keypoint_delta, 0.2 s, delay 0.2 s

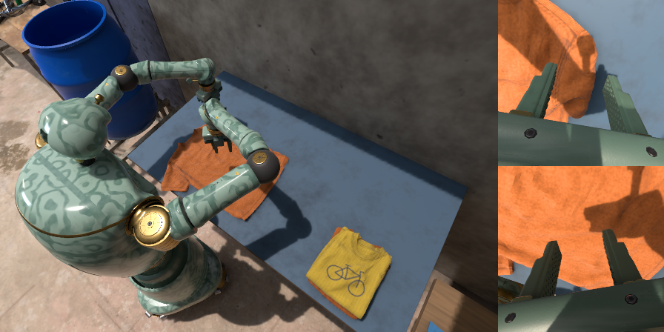R -170 880 621, 1 100 -1, 100 -1 5, 44. L -230 905 872, 0 100 0, 60 0 80, 50. Base. Camera 1020, -7 85 52, 100 8 0

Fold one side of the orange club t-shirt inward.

R584507505501500482494502519 L512508498500499502500499502 B500500500
